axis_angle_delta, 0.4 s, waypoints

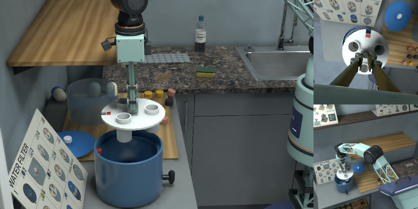R 840 426 292, -2 -2 -100, -2 -100 2, 17. Camera 837 1749 946, -5 -89 -45, -100 5 0

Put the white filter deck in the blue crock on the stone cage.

position: 1.6 3.3 -6.6; rotation: 0.30 -0.32 -0.90 2.8; gripper: 0.0
